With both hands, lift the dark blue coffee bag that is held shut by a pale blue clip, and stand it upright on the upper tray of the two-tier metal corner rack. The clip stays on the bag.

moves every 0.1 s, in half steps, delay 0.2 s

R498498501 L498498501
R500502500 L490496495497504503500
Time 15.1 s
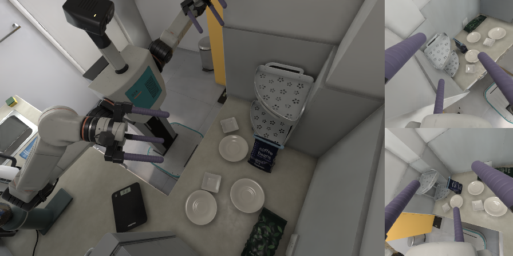C559 R458606303590543497506480402116e324634278 L500605419545549425411516458116e475642537

R501506497503500501500 L476492484493510504500
R506512492507502502500 L461486470488518508500
R511518488509504503500 L446482456485524513500
R513522488509504503500 L438482450481528514500
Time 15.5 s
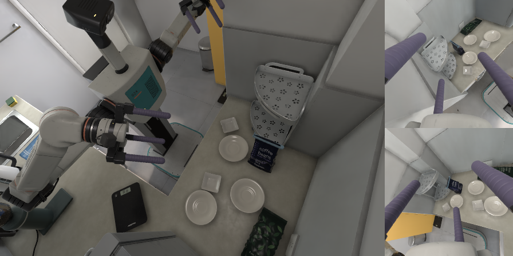C559 R459607302590544498506482402116e324634278 L497604417539547421408513462116e475642537

R515524487511502503500 L435482447480530515500
R515526487512504505500 L434482445480532515500
R516528484514504504500 L434484443480532517500
R520530483516506503500 L433488439480530517500
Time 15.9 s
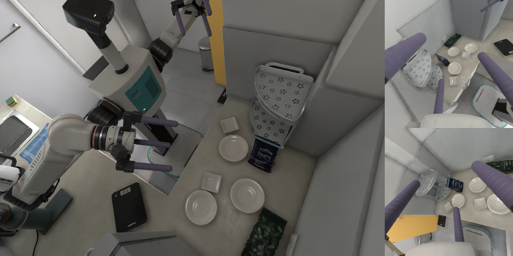C559 R463612299589546499504490401116e326634277 L484600405517539409402498481116e476641536

R522534483516506505500 L431490436480530517500
R526542481519508509500 L430496430480530517500
R529548478524510509500 L429502422480530517500
R535554477528512510500 L434514418482526516500
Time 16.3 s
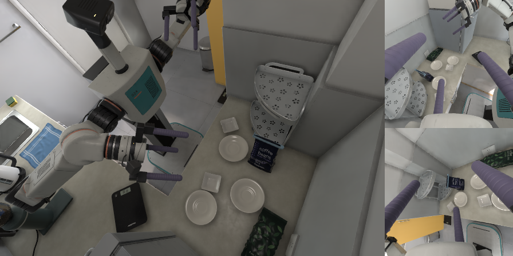C559 R468620295586550501500503400116e327634277 L470598391491526404401485505116e479638533

R537560478531514511500 L444526417488520514500
R538560480531516511500 L458536421493512513500
R536558482531516511500 L471544427497506509500
R535558485531516511500 L481554435502500506500
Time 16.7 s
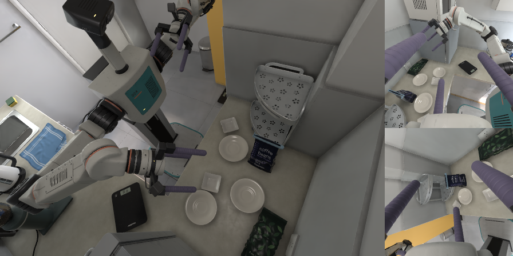C559 R476633290582557505489525404116e332633276 L457602372473515405406475523116e487633524

R536554489531516511500 L494560441507494502500
R535554491531516511500 L507566448513488500500
R533554492531518511500 L515570453516486497500
R534550494531518511500e542500493 L522574455520482496500
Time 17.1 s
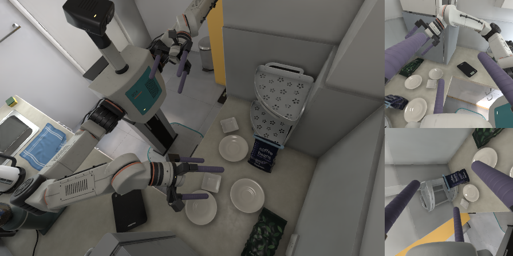C559 R485646286577563510474545415116e339630275 L455615358474517405407470521116e491625513

R534552494531518511500e544498494 L529578459522480495500e468412458
R532552496531518511500e543494497 L535578464523478495500e460412454
R531548499529518512500e544494499 L541580470525476492500e452408446
R530546501530518514500e546498498 L547580475527474492500e466428437
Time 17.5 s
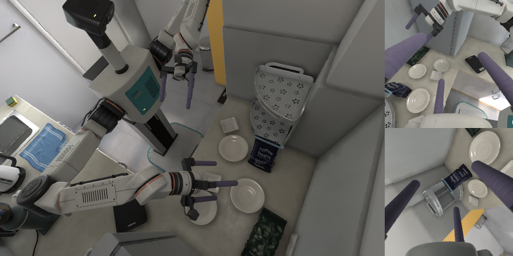C559 R493659284573567515458561433116e348629274 L461631347486531406405470504116e487609505

R530546501530518514500 L550580478529474491500e485450431
R532548502529518512500 L552580479529474491500
R533548504529518512500 L555580481529474491500
R531546505530518514500 L554580485530476488500
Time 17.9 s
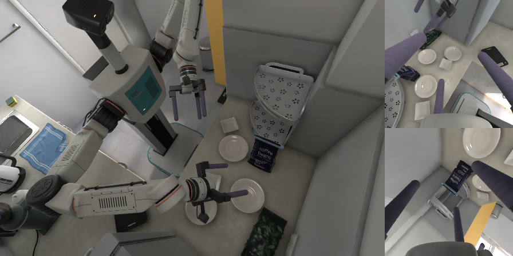C559 R500670284568570522443569455116e357628273 L471649341504550414404477482116e481594493

R530544507530518514500 L553576488530476488500
R528544510530518514500 L553574489528476489500
R528544510530518514500 L556572491528478489500
R530542509530516514500 L556570493528478489500
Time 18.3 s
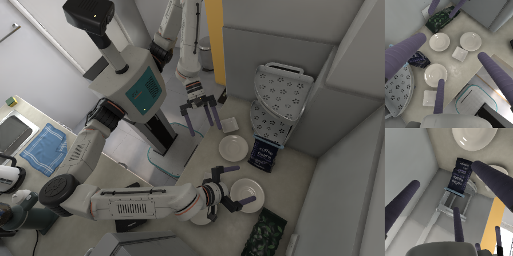C559 R507681285564571529431570480116e367629274 L483667337523567429408490461116e477585475

R531542511530516514500 L555568495528480489500e481494401
R529542512530518514500 L553564496528482489500e483502405
R528542514530518514500 L551560496525484488500e488512407
R528542516530516516500 L551558496524486488500e491518413
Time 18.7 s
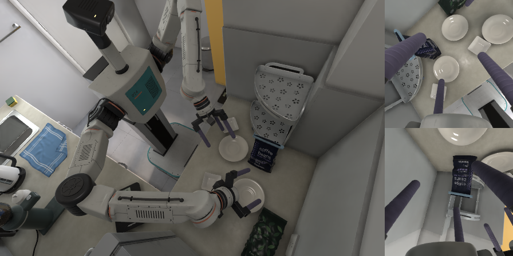C559 R514691286560571538422563505116e378632274 L495683334538578449415507447116e473583454

R528540516530516516500 L549554497524490488500
R529540518528516516500 L549550495522492489500
R529540518528514516500 L545546496519494488500
R529538518530514516500 L543544497519496488500
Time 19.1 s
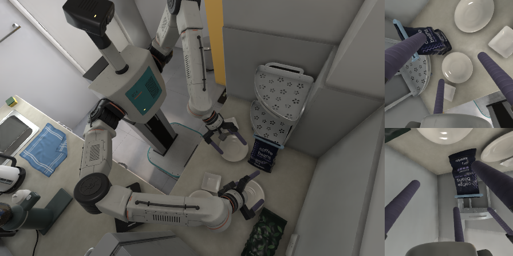C559 R521701289556568547418548529116e388638276 L507696333548582468421524443116e471586436

R527538519530514516500 L542540495519498488500
R527538521531514518500 L539534492517502488500
R528540523529512518500 L537530492515506487500
R526536521528512516500 L532526494511508488500
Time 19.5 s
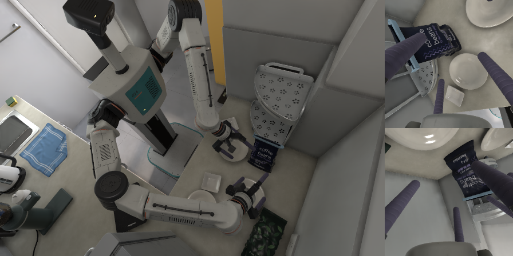C559 R527710292553563556416528547116e399645279 L517706331556581482426539446116e470593422

R521530521525510513500 L526520496510510491500
R516524518521508512500 L519512494508510491500
R513518515516506510500 L513508496504510492500
R507510510510504505500 L508502499503506495500
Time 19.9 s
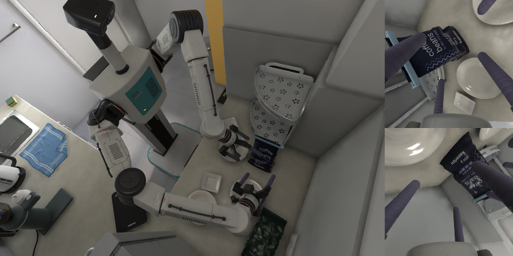C559 R533718296550557565418507557116e409655284 L524712329561578486426549455116e470598414

L503500501
hold
hold
hold
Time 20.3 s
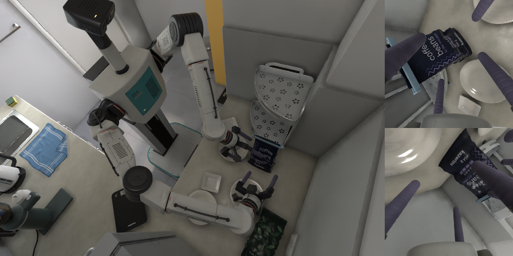C559 R535720298550555567420500560116e413659287 L525713328562577485426552458116e470600412

hold
L499498504
R498496507 L500496506
L500496506
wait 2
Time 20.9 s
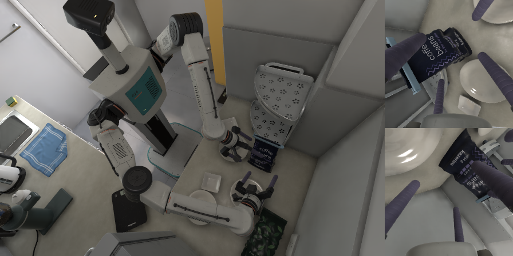C559 R535720298550555567420500560116e413659287 L525713328562577485426552458116e470600412

L501500502
L511514501
L522530497500498500500e512532479
L530540495500496500500e515540474
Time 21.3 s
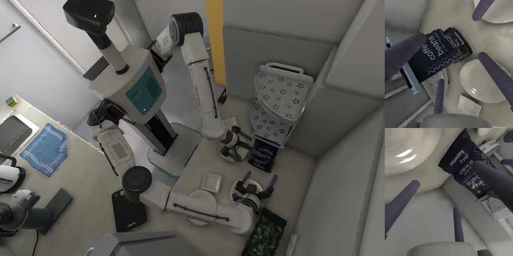C559 R535720298550555567420500560116e413659287 L526713328563577485426552458116e470600412

L531540492e519544475
L530536495
L527532498497500499476
L520524504
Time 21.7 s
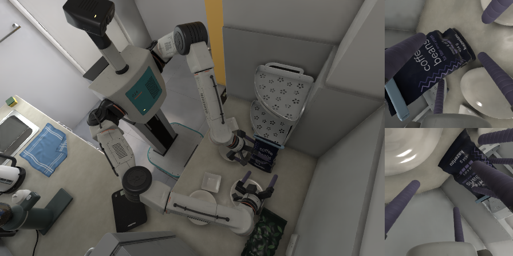C559 R535720298550555567420500560116e413658287 L533722327563577487426552457116e473607408

L514514506500500500460
L507504508500500500460
L502498508498500501460
L500496506498500501490
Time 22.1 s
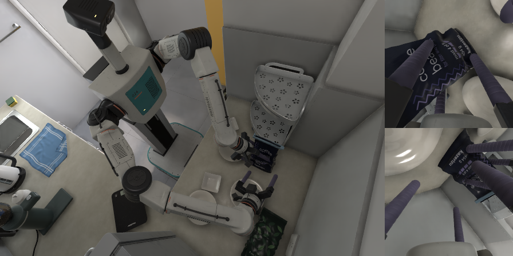C559 R535720298550555567420500560116e413658287 L537727327563577487427553456074e476612406

L499496504500500500490
L499496504500500500490
L499496504500500500490
L499498503500500500490
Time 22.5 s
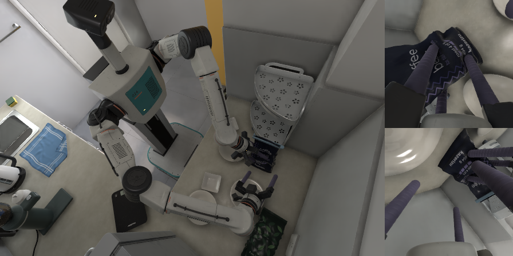C559 R535720298550555567420500560116e413659287 L537726328563576486427553456064e476611407

L499498503500500500490
L499498503500500500490
L499498504500500500490
L499498504500500500490
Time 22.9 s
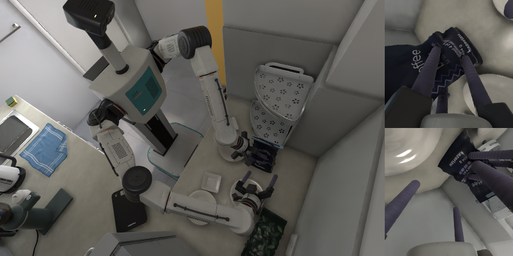C559 R535720298550555567420500560116e413659287 L537726328563576486427553457051e476611407

L499496504500500500490
L499498503500500500490
L499498503500500500490
L499498503500500500490
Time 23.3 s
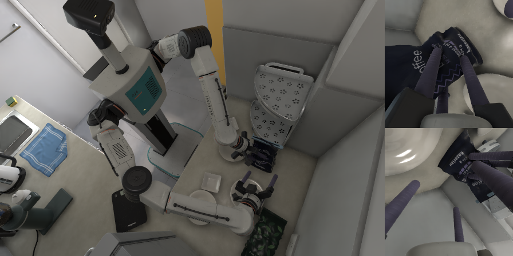C559 R535720298550555567420500560116e413658287 L537726328563576486427553457047e476611407

L499496504500500500490
L499498504500500500490
L499498503500500500490
L499498503500500500490
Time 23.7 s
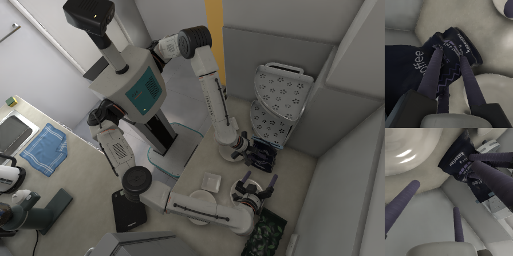C559 R535720298550555567420500560116e413658287 L537726328563576486427553457039e476611407

L499496503500498500490
L499498504500498500490
L499498504498500501490
L499498504500500500490
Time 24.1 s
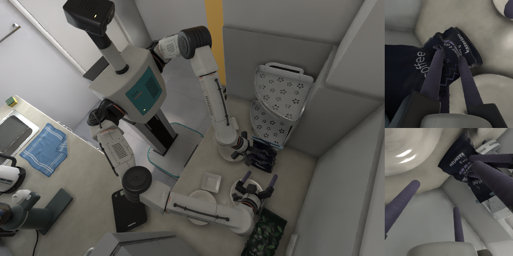C559 R535720298550555567420500560116e413658287 L537726328563576487427553456034e476611407

L501496502500500500490
L499496503500500500490
L499496504500500500490
hold
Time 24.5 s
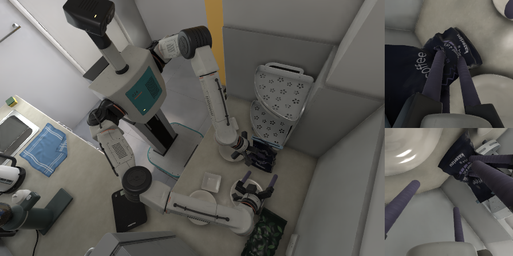C559 R535720298550555567420500560116e413658287 L537726327563576486427552456030e476611407

hold
hold
hold
hold
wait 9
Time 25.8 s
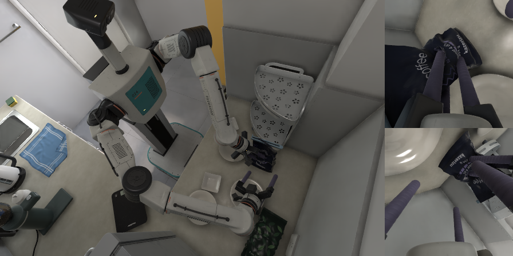C559 R535720298550555567420500560116e413658287 L537726328563576486427553456030e476611407

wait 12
L497498503500506500500
L496498501500514500500
L496496499500520500500
L494496500500526500500
